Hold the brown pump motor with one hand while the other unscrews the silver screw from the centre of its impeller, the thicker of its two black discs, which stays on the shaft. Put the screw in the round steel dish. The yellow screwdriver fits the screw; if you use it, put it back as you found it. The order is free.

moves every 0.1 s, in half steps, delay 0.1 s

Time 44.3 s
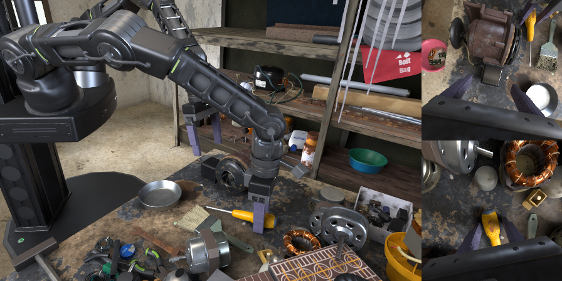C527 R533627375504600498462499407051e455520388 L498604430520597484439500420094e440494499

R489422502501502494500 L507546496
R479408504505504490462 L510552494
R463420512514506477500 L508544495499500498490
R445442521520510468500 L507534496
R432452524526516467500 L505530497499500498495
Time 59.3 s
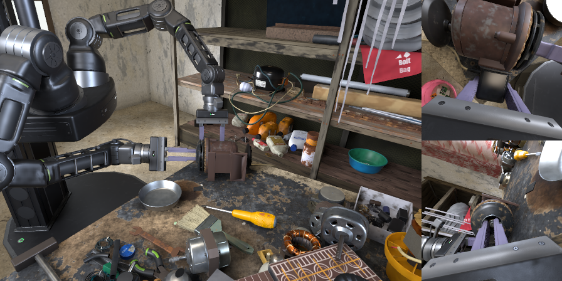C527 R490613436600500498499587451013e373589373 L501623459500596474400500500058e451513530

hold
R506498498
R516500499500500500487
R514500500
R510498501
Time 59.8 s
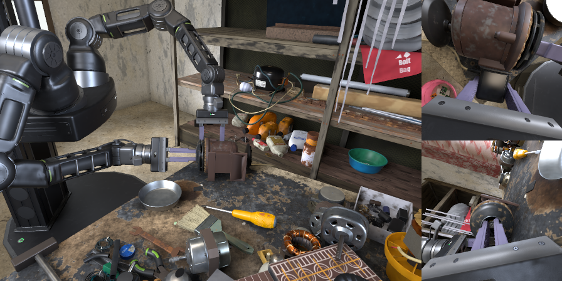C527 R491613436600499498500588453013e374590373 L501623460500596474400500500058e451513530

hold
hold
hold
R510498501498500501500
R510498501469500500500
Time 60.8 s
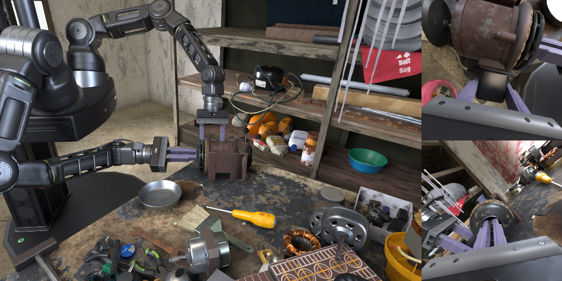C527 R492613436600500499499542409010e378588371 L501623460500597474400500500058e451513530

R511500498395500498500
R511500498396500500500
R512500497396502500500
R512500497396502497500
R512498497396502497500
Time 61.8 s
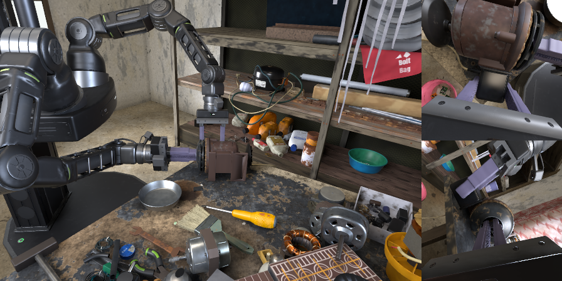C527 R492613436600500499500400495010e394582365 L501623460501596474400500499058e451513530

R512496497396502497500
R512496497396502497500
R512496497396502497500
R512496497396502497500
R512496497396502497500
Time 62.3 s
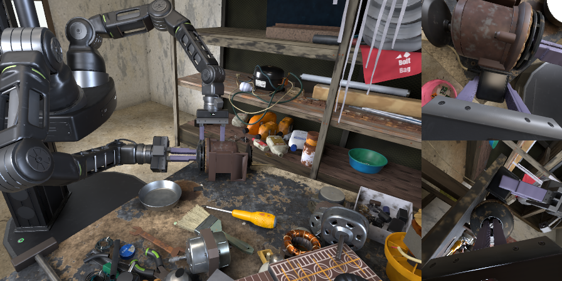C527 R492613436600500499501440580010e404578363 L501623460501596474400500499058e451513530

R513496499395500498500
R513496499395500498500
R513496499396502497500
R513496499396502497500
R513496499395502498500
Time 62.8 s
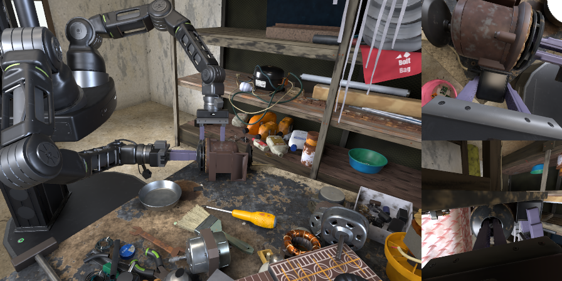C527 R492613436600500499501532595010e408576363 L501623460501596474400500499058e451513530

R513496499395500498500
R513496499397500499500
R512496500397502499500
R513496501396502497510
R510496501426500499503
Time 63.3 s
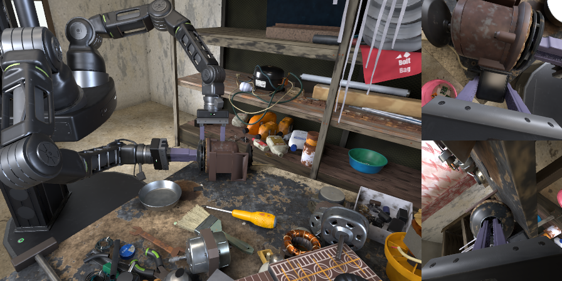C527 R492613436600500499500596527010e408576363 L501623460501596474400501499058e451513530

R504496500469500500500
R498498501523500499500
R496498500571502500500
R496496500595500501500
R496496500602500499500
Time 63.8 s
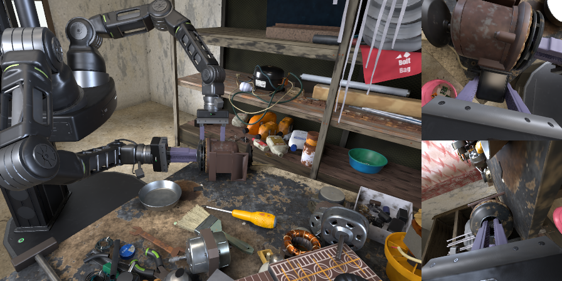C527 R492613436600500498500598521013e405577363 L501623460501597474400500499058e451512530

R497498499600500501500
R498498501600500501500
R498498501602500499500
R498496501602500499500
R498498501601500502500
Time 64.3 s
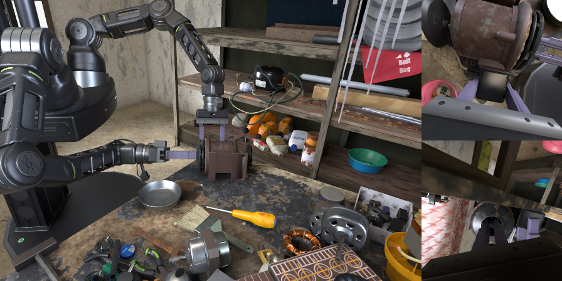C527 R491613436600500498502538592013e397581364 L501623460501597474400501500058e451512530

R498498501602500499500
R498498501602500499500
R497498499600498501500
R498498501600498501500
R498498501603500501500
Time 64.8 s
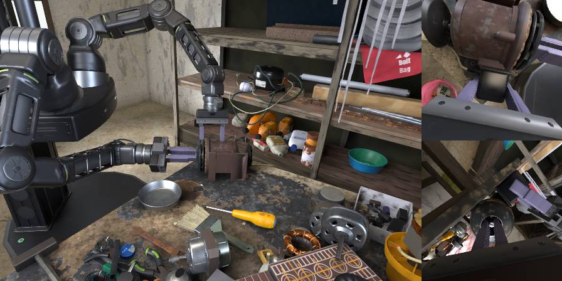C527 R491613436600500498501445584013e390584365 L501623460501597474400501500058e451512530

R498498501603500501500
R498500501600500501500
R497500499600500501500
R498498501600498501500
R498498501603498501500
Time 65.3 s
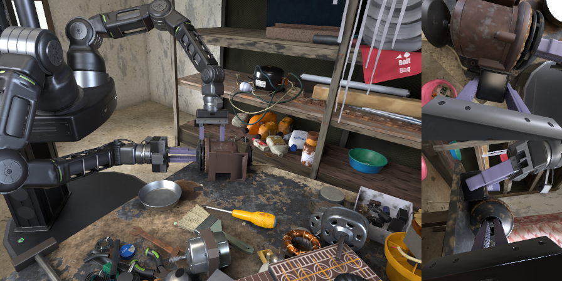C527 R491613436600500498500400501013e384586368 L501623460501597474400500500058e451512530

R498498501601500502500
R500498500600500501500
R500498500602500499500
R498498501600500501500
R498498501600498501500
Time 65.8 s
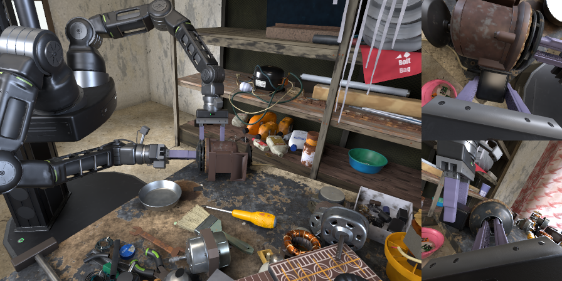C527 R491613436600500498498443418013e379588370 L501623460501597474400500500058e451512530

R498498501603498501500
R497498499603500501500
R498498501600500501500
R498498501600498501500
R499498498602500499500
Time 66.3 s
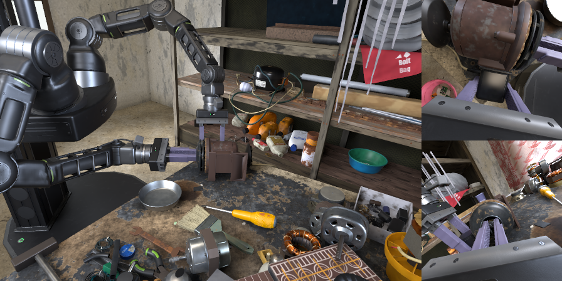C527 R491613436600500498498536407013e375589372 L501623460501597474400500500058e451512530

R498498501600500501500
R498498501569498501500
R498498501529500501500
hold
hold
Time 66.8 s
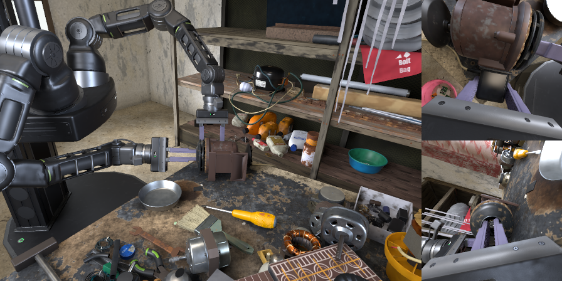C527 R491613436600500498499588453013e373590374 L501623460501597474400500500058e451512530

hold
R504498500
R511498498499500498487
R512498500
R511498498500500500500
R511498498
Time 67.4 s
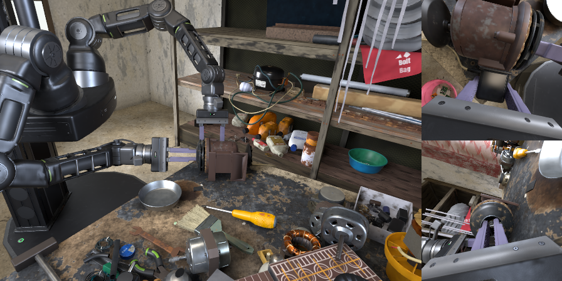C527 R491613436600499498500588453013e373590374 L501623460501597474400501500058e451513530

hold
hold
R513498499497502499500
R513498499468502499500
R512498500429500500500
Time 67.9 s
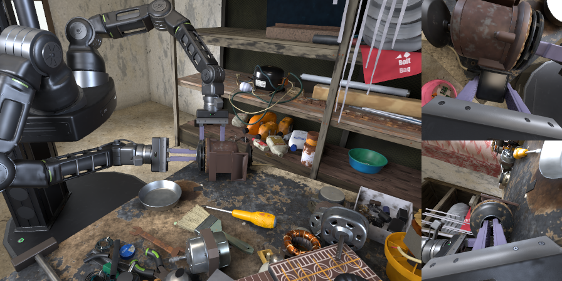C527 R492613436600499499500588452010e373590373 L501623460501597474400501499058e451513530

R511498498406500501500
R512498500400502499500
R513498499399502498500
R511498498397502499500
R511498498397502499500
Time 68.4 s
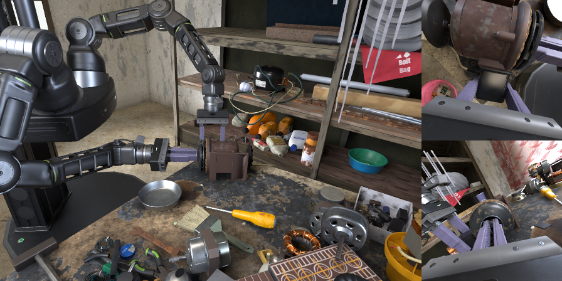C527 R492613436600500499499516401010e378588370 L501623460501597474400501499058e451513530

R513498499399500498500
R512500497397500499500
R512500497397502499500
R512498497399504498500
R512498497399502498500
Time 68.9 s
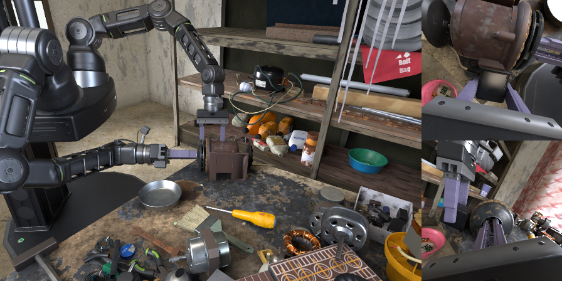C527 R492613436600500499499429430010e386585367 L501623460501597474400501499058e451513530

R514498496397502499500
R514498496397502499500
R512498497397502499500
R512498497399502498500
R512496497399502498500
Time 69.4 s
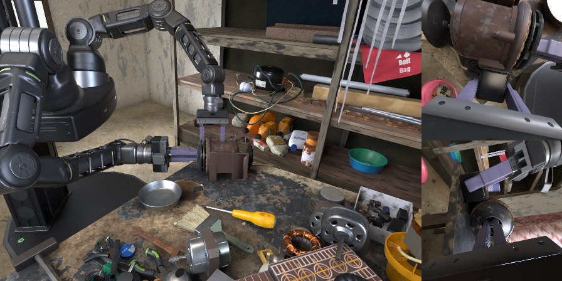C527 R492613436600500499500402517010e394582364 L501623460501596474400501499058e451513530

R512496497397502499500
R512496497401502497510
R508496497432500498503
R503496498
R499496498525502498500
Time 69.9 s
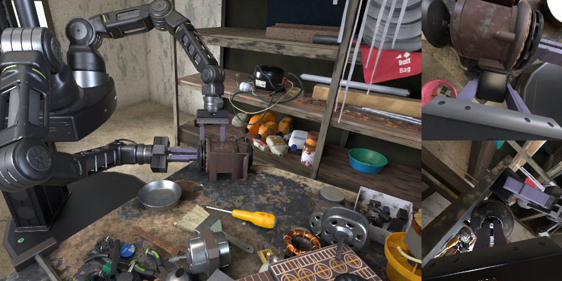C527 R492613436600500499501441581010e403578363 L501623460501596474400501499058e451513530

R497494499568502499500
R497498499588500501500
R498498501593500500500
R498498501593500500500
R497496499594500499500
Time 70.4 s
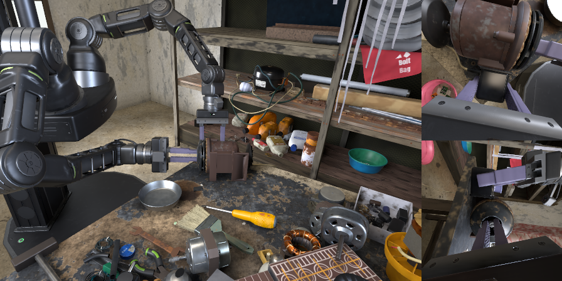C527 R492613436600500498500403525013e398581364 L501623460501597474400501499058e451512530

R497498499593500500500
R498498501593500500500
R498498501593498500500
R498498501593498500500
R498498501593500500500
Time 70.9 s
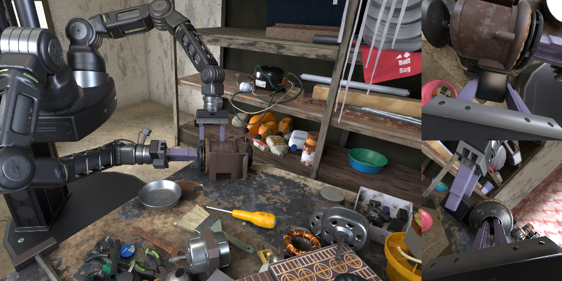C527 R492613436600500498499420439013e390583365 L501623460501596474400501499058e451512530

R498496501591500501500
R498498501562500501500
R498498501523500499500
hold
hold
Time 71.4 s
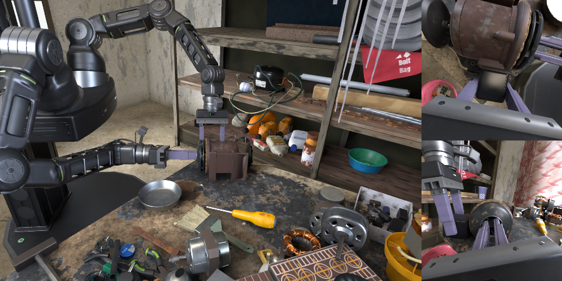C527 R491613436600500498498464407013e386585367 L501623460501596474400501499058e451512530

R501498502
R506498501
R508498502500500500487
R508498502
hold
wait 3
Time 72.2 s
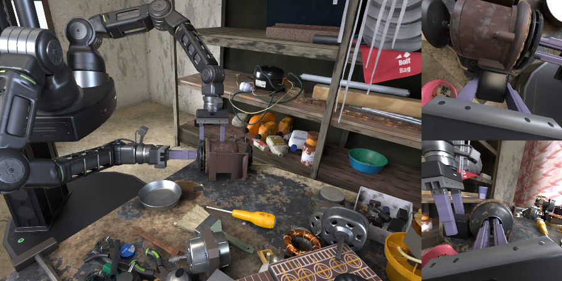C527 R492613436600500498498464407010e386585367 L501623460501597474400501500058e451513530

R510498501
R512498500
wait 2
R513498499483500499500
R513498499445500499500
R512498500413502498500
R512498500402502498500
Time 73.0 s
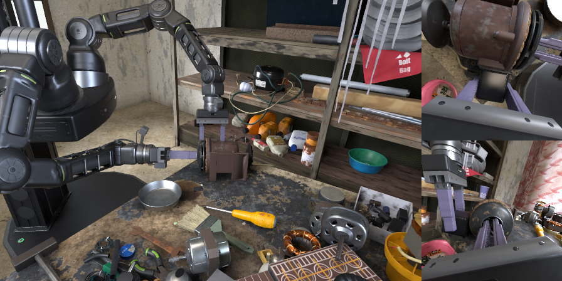C527 R492613436600500499499447415010e388585366 L501623460501597474400501500058e451513530

R512498500399500498500
R512498500399500498500
R513498499397502499500
R513496499397502499500
R513496499399502498500
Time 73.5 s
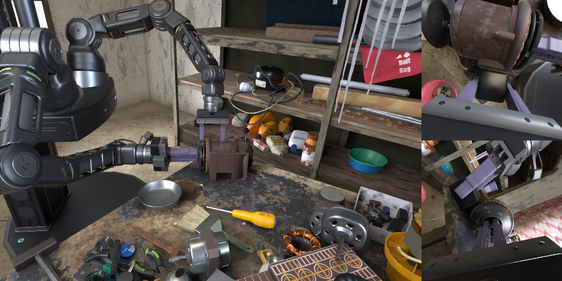C527 R492613436600500499500400492010e397581364 L501623460501597474400501499058e451513530

R513496499399502498500
R513496499399500498500
R513496499399500498500
R514496500399502498500
R514496500399502498500
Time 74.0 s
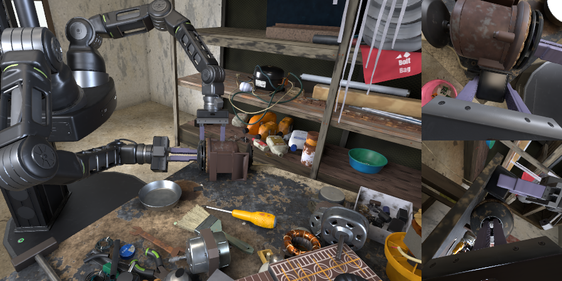C527 R492613436600500499501428570010e407577363 L501623460501597474400501499058e451513530

R512496500399500498500
R512496500397500499500
R513496501399502498500
R514496500399502498500
R514496500399500498500
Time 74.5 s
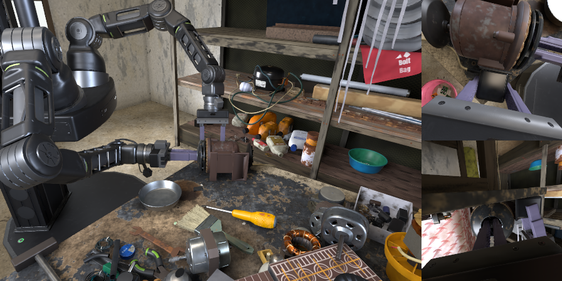C527 R492613436600500498502524597010e408576363 L502623460501597474400501499058e451513530

R514496500399500498500
R513496501416500499500
R513496501452500500500
hold
hold
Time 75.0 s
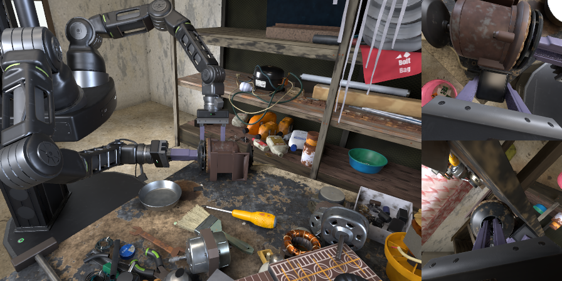C527 R492613436600500499501584554010e408576363 L502623460501597474400501499058e451513530

R507498500e481512503
R503498501e471516502
R496498500e475514502
R489498502e477510501
R487496501e475510502
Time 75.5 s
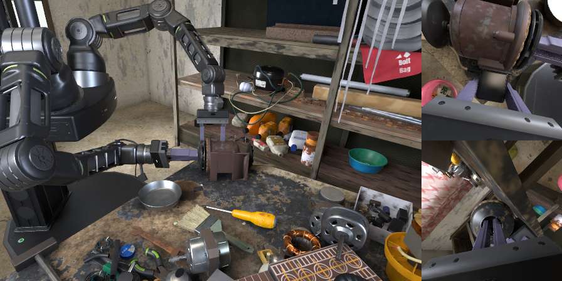C527 R492613436600500499501585553010e404578363 L502623460501597474400501499058e451512530

R488496500e478508502
hold
hold
hold
hold
R480498498e472502497
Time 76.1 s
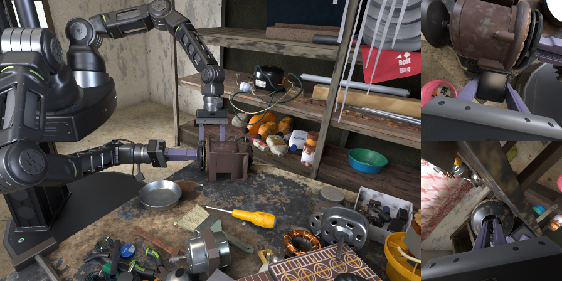C527 R490613436600500499501585553010e399579363 L501623460501597474400501499058e451512530

R462496496504496502500e445496488
R456488487513482506500e435458461
R457482477521466510500e450404432 L491498496
R460478471526456514500e478360424 L492498488500500500500
R466476469528454518500e506336435 L493498481500490500500
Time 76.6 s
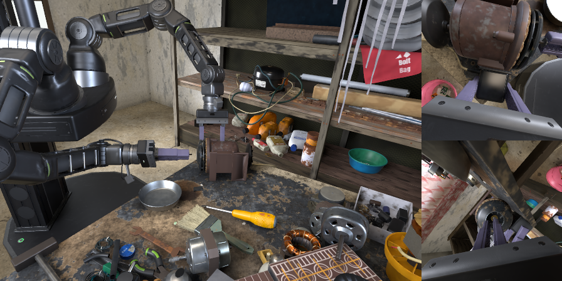C527 R481611433599504512490580559010e387570355 L501623460501597474400501499058e451512530

R476482466523456528500 L498498471500482500500
R483486461514458536500 L502498463500474500500
R484488460508460542500 L506498458497468499500
R485492457505462544500 L510498460496466498500
R484494456501466547500 L510496463497466499500
